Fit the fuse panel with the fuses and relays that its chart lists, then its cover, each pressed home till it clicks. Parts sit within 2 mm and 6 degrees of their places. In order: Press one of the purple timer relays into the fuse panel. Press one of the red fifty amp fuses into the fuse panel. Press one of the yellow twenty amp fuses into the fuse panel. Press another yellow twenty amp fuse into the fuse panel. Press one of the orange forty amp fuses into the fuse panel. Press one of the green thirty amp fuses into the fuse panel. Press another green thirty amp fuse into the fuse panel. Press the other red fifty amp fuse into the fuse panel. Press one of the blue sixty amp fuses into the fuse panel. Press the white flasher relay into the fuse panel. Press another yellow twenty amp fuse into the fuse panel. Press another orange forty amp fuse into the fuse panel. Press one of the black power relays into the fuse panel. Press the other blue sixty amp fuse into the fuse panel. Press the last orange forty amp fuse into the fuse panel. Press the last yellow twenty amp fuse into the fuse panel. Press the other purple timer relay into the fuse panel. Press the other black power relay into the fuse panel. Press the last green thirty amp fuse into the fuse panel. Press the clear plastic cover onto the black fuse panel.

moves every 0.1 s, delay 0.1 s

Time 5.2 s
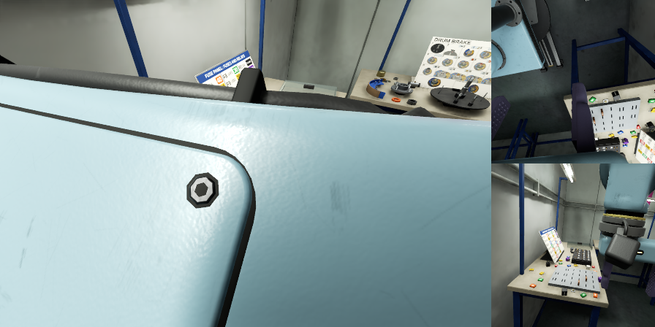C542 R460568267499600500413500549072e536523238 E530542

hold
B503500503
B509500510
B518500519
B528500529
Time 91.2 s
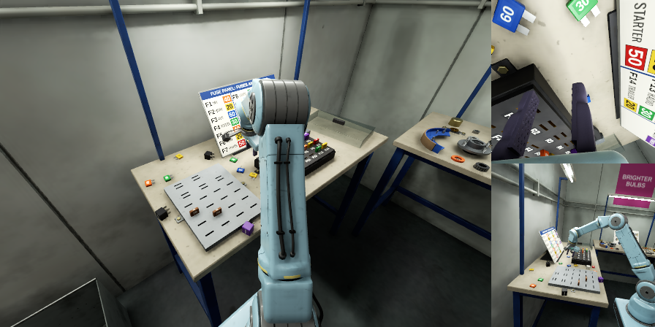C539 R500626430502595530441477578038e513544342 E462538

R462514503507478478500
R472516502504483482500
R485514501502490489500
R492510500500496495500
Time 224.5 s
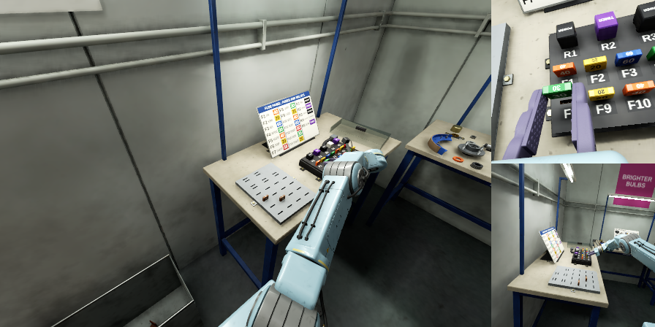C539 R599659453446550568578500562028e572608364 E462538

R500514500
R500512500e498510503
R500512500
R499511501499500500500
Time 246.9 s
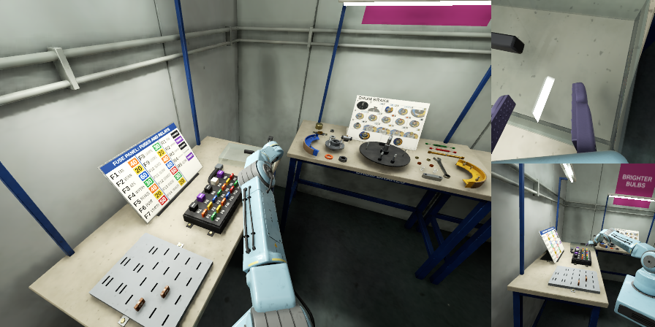C536 R527669493493568573600500509066e509613381 E459536

R513506479490509499500
R510506477490510500500
R509506476490510500500
R506506476490509500500
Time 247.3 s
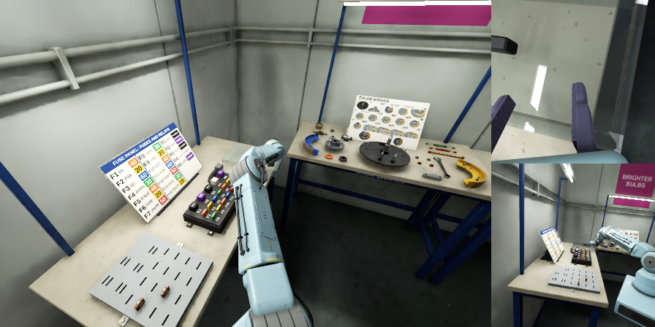C536 R532669484502577564600501496066e503608380 E459536

R502506477490509500500
R499506477491508501500
R498506478492507501500
R497506481493506501500
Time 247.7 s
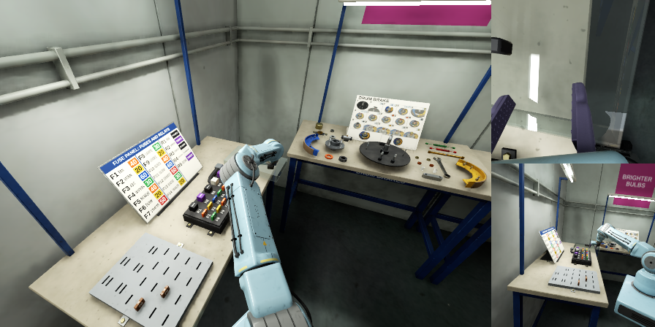C536 R532670475508584554599501485066e496604378 E459536

R496506485494505501500
R496506489495504501500
R497506492496503500500
hold
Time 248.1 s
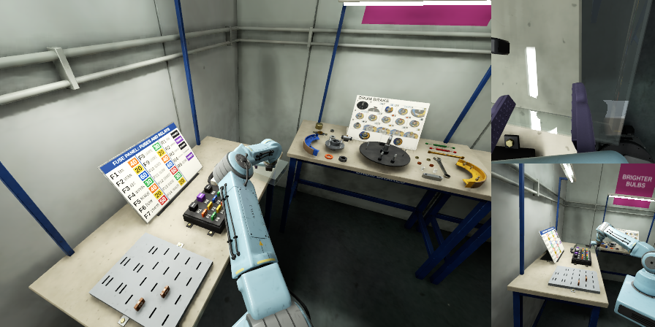C536 R531670469510587548598500478066e491602376 E459536

hold
hold
R498505495499503500500
R498505491499507500500
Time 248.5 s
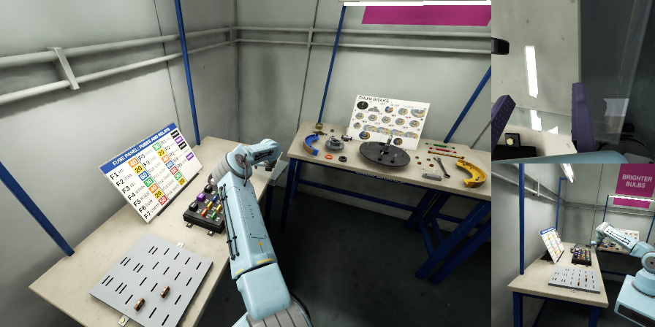C536 R531670468511588547597500477066e490601376 E459536

R497505487499511500500
R496505484499514500500
R497505485499513500500
R497505489499510500500
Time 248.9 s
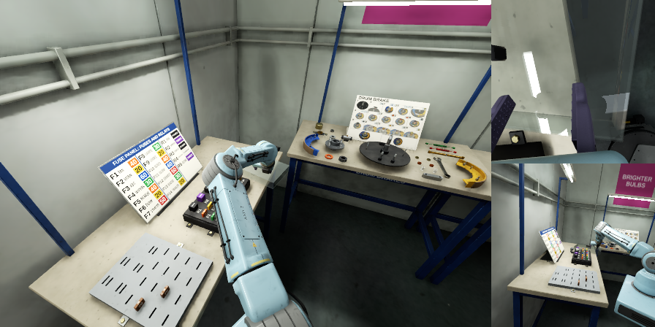C536 R530670463519588544592501461066e483601374 E459536

R499505494
hold
hold
R500502499
R500497499498501500500
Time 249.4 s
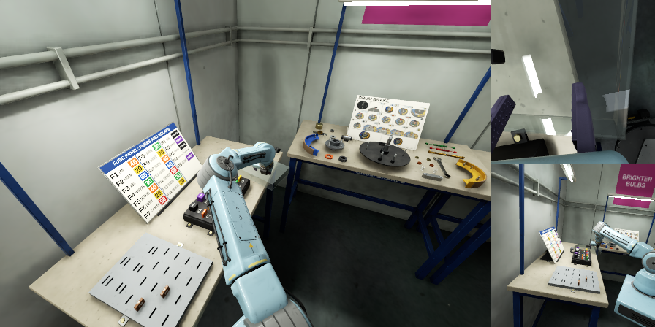C536 R529670461521588543589501455066e479601372 E459536

R500491499
R499484501500498500475
R497476506499486501500
R495472513498473502500
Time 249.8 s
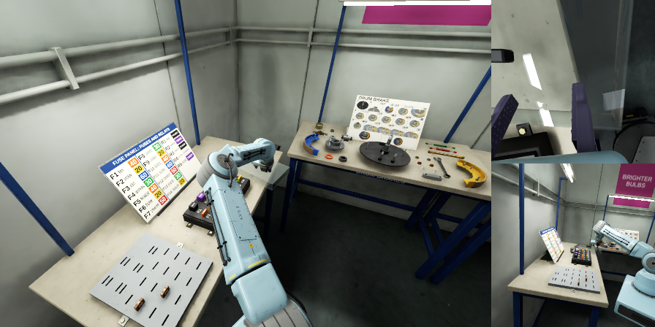C536 R529665461520588543591500458057e480599372 E459536

R493477520498462501500
R490485526500455500500
R489492531507455501500
R488495533514458505500
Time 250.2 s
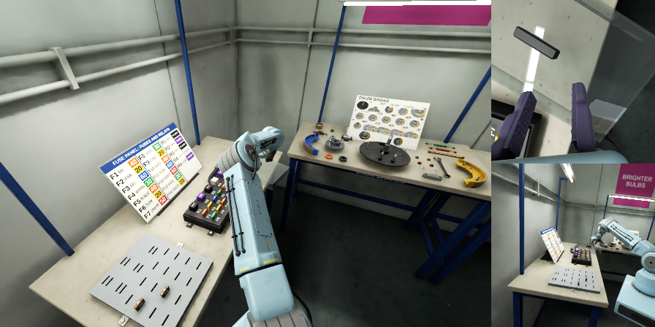C536 R525656471493589546599500515041e496591374 E459536

R487501530518462510500
R489507525519466512500
R494508516515477510500
R497508507508489506500
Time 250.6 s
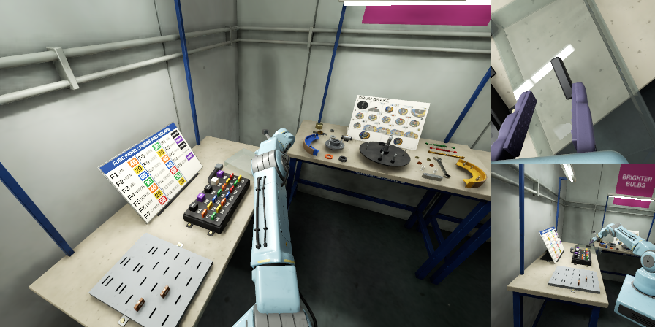C536 R520657482456573553577500564041e519601379 E459536

R498506502503496503500
hold
hold
hold
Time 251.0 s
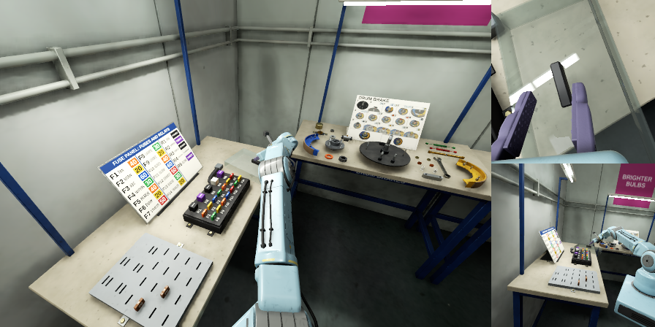C536 R520659484450568553573500569041e524607380 E459536

hold
hold
hold
R499501499
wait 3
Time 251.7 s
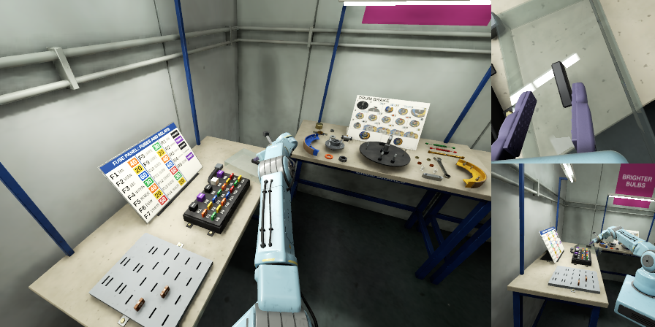C536 R519659483450568553573500569041e524606380 E459536

R497507502
R493515504
R492520506
R493518506501501500500
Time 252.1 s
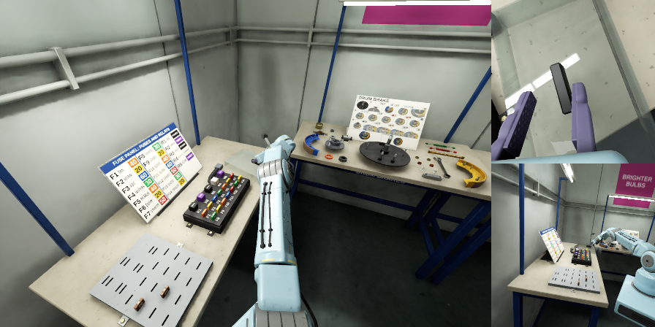C536 R517664485450568553573500569041e524610380 E459536

R496514504
R497508503
hold
hold
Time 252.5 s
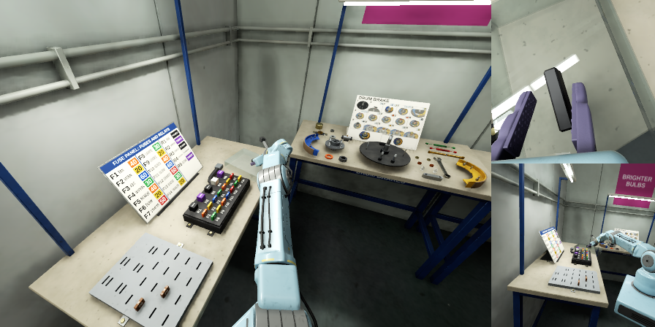C536 R516669486450568554573500568041e524616381 E459536

R500500500
hold
R500501500500500500460
hold
hold
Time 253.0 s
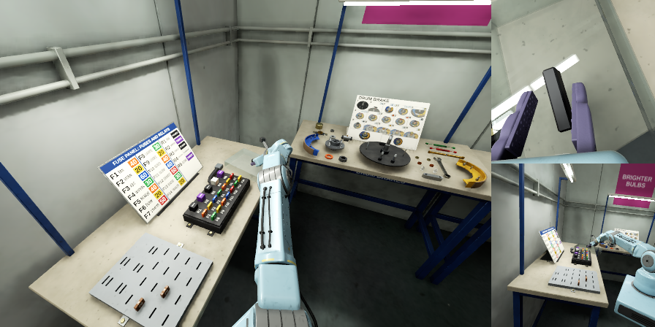C536 R516669486450568554573500568036e524617381 E459536

hold
hold
hold
R500500500500500500500
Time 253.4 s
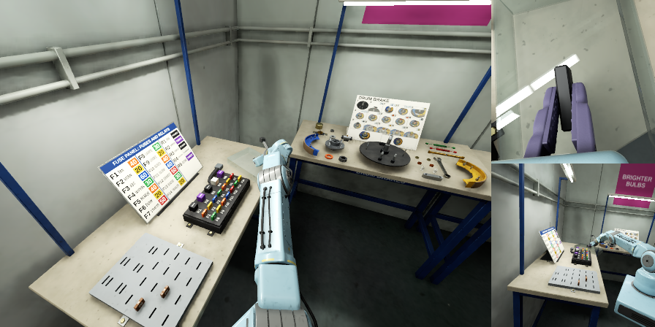C536 R516669486450568554573500568014e524617381 E459536

hold
R500499500
R500494500
R501487499
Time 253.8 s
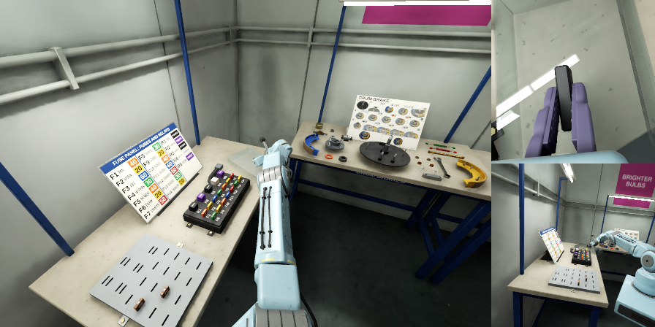C536 R516669486450568554573500568013e524617381 E459536

R503475497
R502466494500498500500e494474497
R493462486501489499500
R483465477503478499500
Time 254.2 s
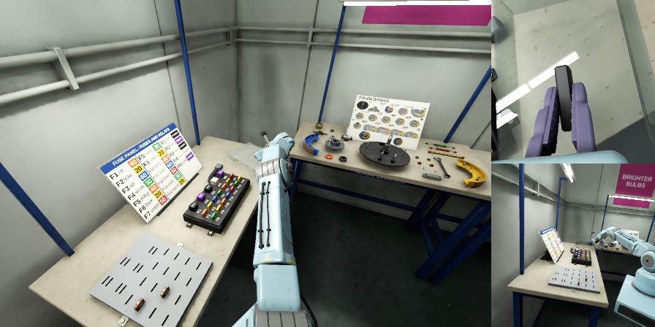C536 R516658484448568552571499571013e523609380 E459536

R475472470504470499500
R471480465504467498500
R467486462502467499500
R465488459501467500500
